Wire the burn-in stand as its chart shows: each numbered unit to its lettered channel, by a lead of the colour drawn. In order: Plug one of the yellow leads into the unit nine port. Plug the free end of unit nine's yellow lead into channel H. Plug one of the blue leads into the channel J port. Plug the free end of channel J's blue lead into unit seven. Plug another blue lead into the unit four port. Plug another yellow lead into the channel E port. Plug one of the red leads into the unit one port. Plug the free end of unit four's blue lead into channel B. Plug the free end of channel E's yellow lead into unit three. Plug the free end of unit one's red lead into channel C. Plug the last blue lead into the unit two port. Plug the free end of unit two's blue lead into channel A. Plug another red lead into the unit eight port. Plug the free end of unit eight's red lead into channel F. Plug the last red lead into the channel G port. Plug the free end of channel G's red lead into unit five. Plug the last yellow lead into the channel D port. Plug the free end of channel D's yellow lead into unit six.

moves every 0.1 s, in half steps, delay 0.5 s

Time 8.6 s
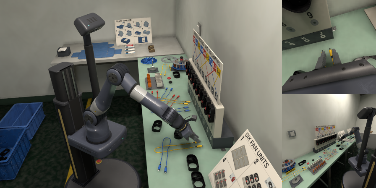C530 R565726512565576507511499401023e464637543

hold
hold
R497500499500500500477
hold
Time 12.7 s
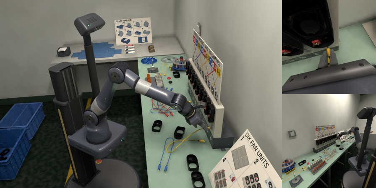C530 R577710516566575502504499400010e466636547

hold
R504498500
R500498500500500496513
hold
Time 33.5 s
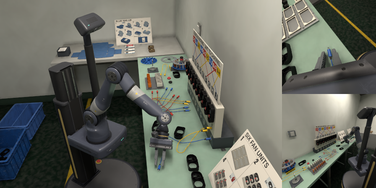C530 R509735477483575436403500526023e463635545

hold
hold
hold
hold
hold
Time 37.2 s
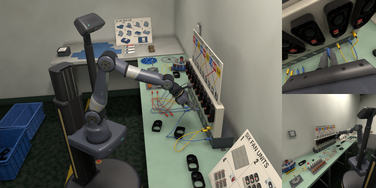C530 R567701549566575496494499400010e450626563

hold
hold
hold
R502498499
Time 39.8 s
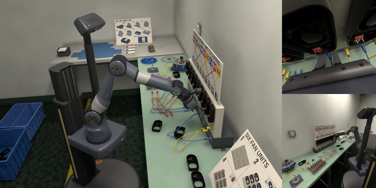C530 R578710553565576503504500400023e464633561

R486498604500498500500
R487500606
R486510604
R487524598
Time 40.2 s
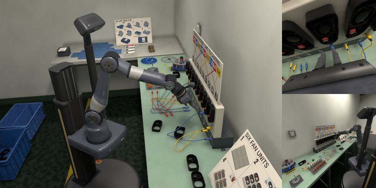C530 R569701557566575502504500400023e454628563

R488548587
R489568571
R491576547
R494574528
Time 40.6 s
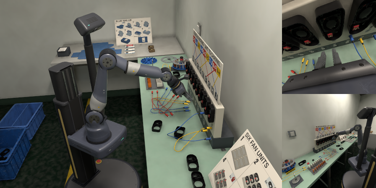C530 R566701580566575503505499400023e449626570

R496556513502498499500
R497534508
R497516504
R498508501
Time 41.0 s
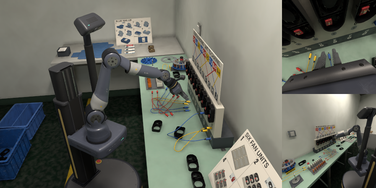C530 R564713598566575502505499400023e453628576

hold
hold
hold
hold
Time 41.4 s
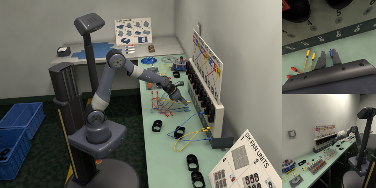C530 R563724601566575503505500400023e459631579

R503516496
R507534496500502500500
R508546498
R506548499500502500500
R503538496
R499524498
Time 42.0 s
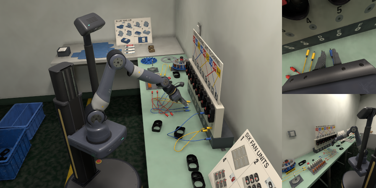C530 R563724601566575504505500400023e460631579

R497510499
hold
hold
R497502499500500500477
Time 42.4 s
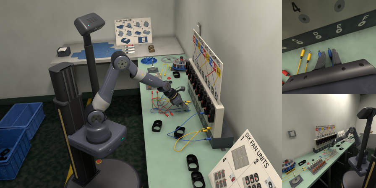C530 R565734600566575502504500400023e466635581

hold
hold
hold
hold
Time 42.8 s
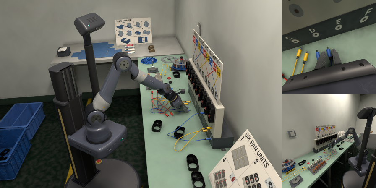C530 R566736600566575502504500400023e467636582

hold
hold
hold
R500484500
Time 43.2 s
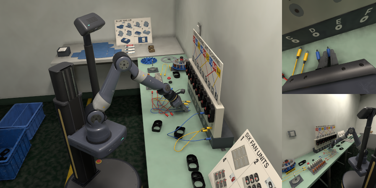C530 R565736600566575502504500400011e467636582

R500460500
R498430501
R498412501
R497402504
R496400506
R495418521
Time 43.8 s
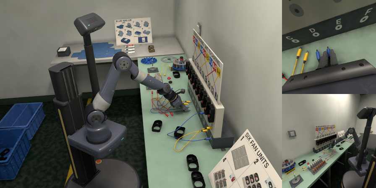C530 R565736600566575502504500400011e467635582

R496444531
R512482523
R529510508
R533522499
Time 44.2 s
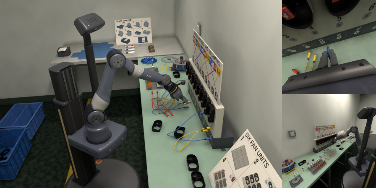C530 R565718601566575502504500400011e458630579

R524516499
R511508499
R506502499
hold
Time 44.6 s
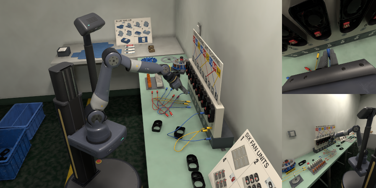C530 R566706606566575502504500400011e454629580

hold
hold
hold
hold
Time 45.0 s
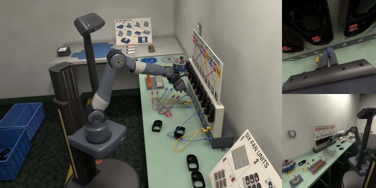C530 R571710606566575502504500400011e460631581

hold
R502498499
R504498500
R508498498
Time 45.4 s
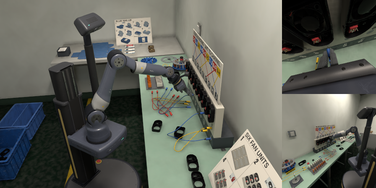C530 R572710606566575502504500400011e460632581

R511498499
R513498500
R515498499
R518498500
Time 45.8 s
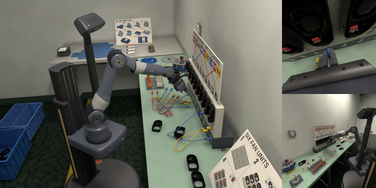C530 R572710606566575502504500400011e460632581

R518498500
R516498501
hold
hold
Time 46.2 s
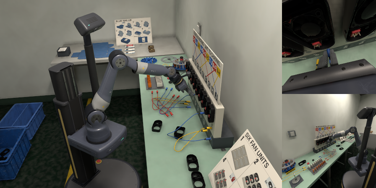C530 R574710606566575502504500400011e462633581

hold
hold
hold
hold
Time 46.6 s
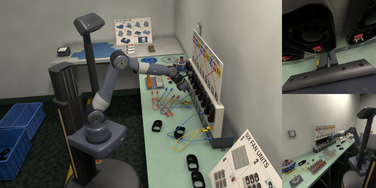C530 R576710606565576502504500400011e464634582

R504498498
R502498499501500497512
hold
hold
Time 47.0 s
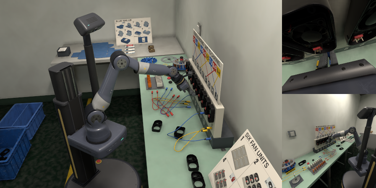C530 R576710606565576502504500400011e464634582

R497498499
R495496498
R483486497
R470474499
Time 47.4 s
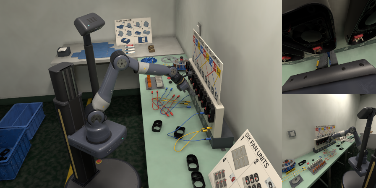C530 R577710606565576502504500400013e464634582

R455466505500504500500
R447470511500510500500
R461494529500520500500
R481524546500528500500
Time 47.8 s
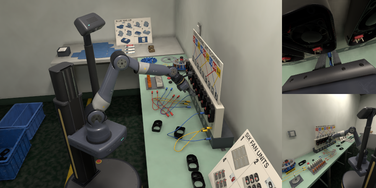C530 R577710606566575502504500400023e464634582

R491544552500532500500
R491552549500532500500
R492560538500526500500
R494564523500516500500
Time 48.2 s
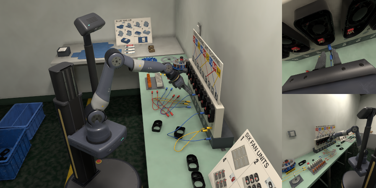C530 R568704608566575500500500400023e456629581

R495550512500508500500
R496530506500504500500
R498514501
R499506498
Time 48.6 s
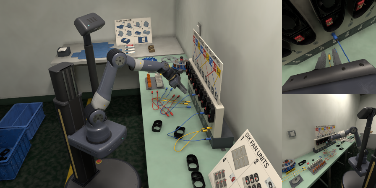C530 R565712618564575485478500403023e460634590

R499502498
hold
hold
hold
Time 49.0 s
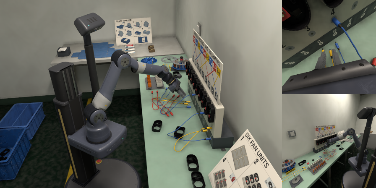C530 R564723622563575479469500405023e465638596

R504514498500502500500
R509532495500504500500
R511548495500504500500
R506550495502504499500
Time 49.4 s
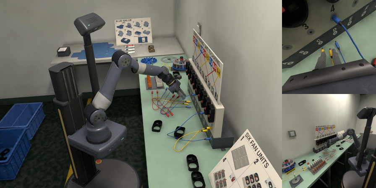C530 R565724622563575480469500405023e465639596

R503540496
R499524498500500500500
hold
R497502499
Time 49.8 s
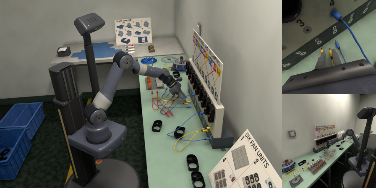C530 R566729622562575478468499405023e467640597

hold
R497502499500500500477
hold
hold
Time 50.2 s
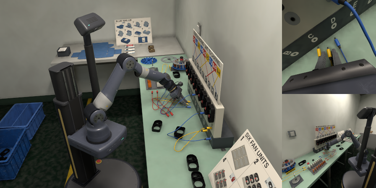C530 R567736621562575478466500406023e471644599

hold
hold
hold
hold
hold
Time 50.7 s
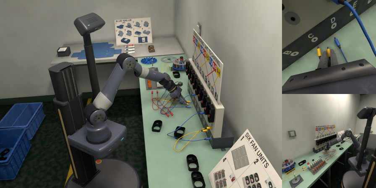C530 R567736621562575478466500406011e471644599

R499482498
R499458498
R500428491500498500500
R499410480500494500500
R498400470500490500500
R496406457500486500500
R496428435500480500500
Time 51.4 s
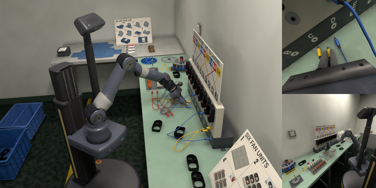C530 R567735621562575478466500406010e471644599

R495454415500474500500
R494490409500470500500
R495518411500470500500
R498552425499476498500
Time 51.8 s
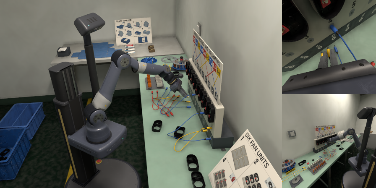C530 R567717617563575481471500404010e464636592

R502574447499484498500
R517572471500490500500
R528558485
R529540494
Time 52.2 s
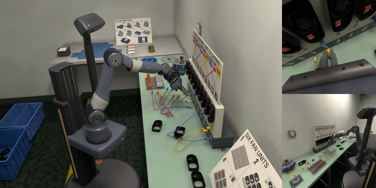C530 R565708601565575493489500401010e455629580

R521526498
R513510500
R504504500
hold
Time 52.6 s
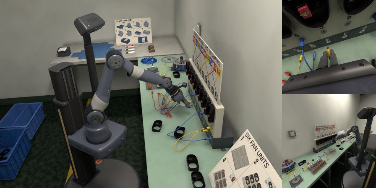C530 R567721589566575502503500400010e460630575

hold
R499498498
hold
hold
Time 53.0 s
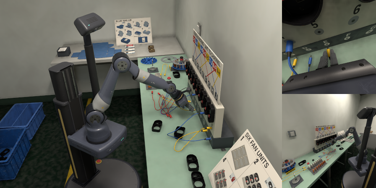C530 R573728588566575502503500400010e467634576

hold
R497498499500498500500
hold
R500498500
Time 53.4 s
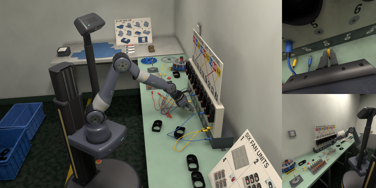C530 R573728588566575502503500400010e467635576

R504498500
R507498501
R511498499
R511498499
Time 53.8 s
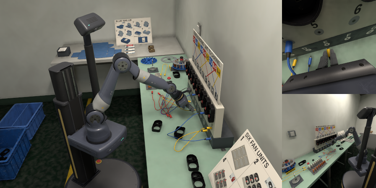C530 R573728588566575502504500400010e467635576

R513498498
R515498499
R518498500
R518498500
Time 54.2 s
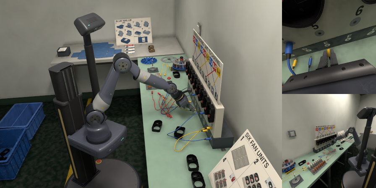C530 R574728588566575503504500400010e468635576

R518498500
hold
hold
hold
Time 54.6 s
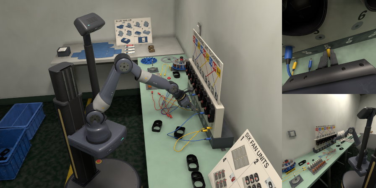C530 R576728588565576503504500400010e469636576

hold
hold
hold
R509498500
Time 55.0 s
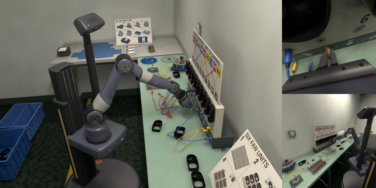C530 R577728588565576502504500400010e471637576

R504498500
R502498499500500496513
R500498500
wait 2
R496494497
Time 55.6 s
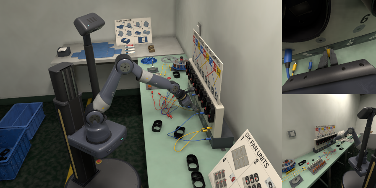C530 R577728588565576502504500400010e471637576

R487482497
R475466499
R462446504500498504500
R454430508499494512500
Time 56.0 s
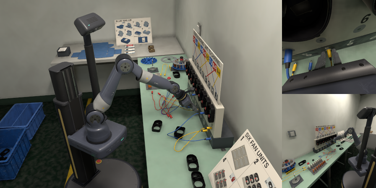C530 R578728589566575502504500400023e470637576

R465430516498490519500
R478436527498486526500
R483446538497482529500
R482452543496478527500
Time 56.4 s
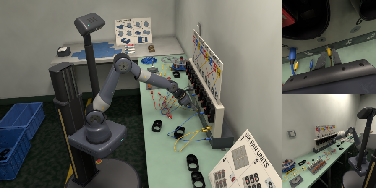C530 R575724588566575502504500400023e467635575

R480462553497474520500
R480474562497470513500
R480488566499468507500
R481496568499466503500
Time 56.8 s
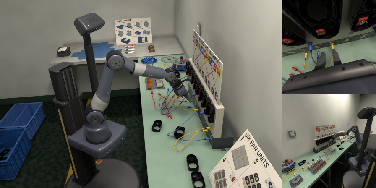C530 R568710592555583506511500401023e459630575

R482498570500464500500
R482500570502466499500
R481504568502466499500
R479510569503466496500
